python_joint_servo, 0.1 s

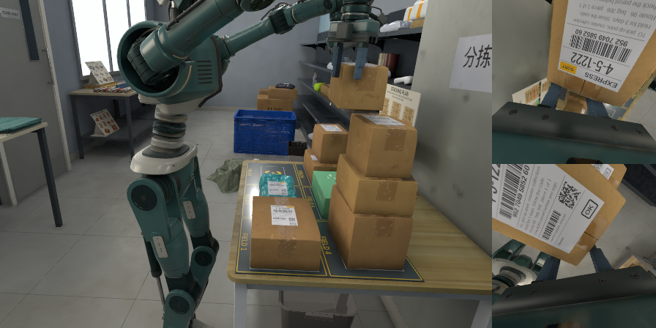R joints 122 21 -108 70 120 -98 -3, 518 -125 1256, -3 -3 -100, 75 -66 0, 53. L joints 117 14 -100 75 96 -87 -26, 567 51 1251, 37 7 -93, -92 -7 -37, 44. Torso joints 499. Base. Camera 404 -991 1307, -15 93 -34, 99 16 3
right.servo_j([2.132, 0.359, -1.887, 1.222, 2.091, -1.706, -0.046])
right.gripper.move(0.053)
left.servo_j([2.050, 0.244, -1.743, 1.305, 1.670, -1.514, -0.450])
left.gripper.move(0.044)
torso.move(0.499)
base.move(0.000, 0.000, 0.000)

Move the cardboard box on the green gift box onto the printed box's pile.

right.servo_j([2.115, 0.326, -1.879, 1.160, 2.084, -1.711, -0.092])
right.gripper.move(0.049)
left.servo_j([2.040, 0.200, -1.742, 1.240, 1.666, -1.512, -0.452])
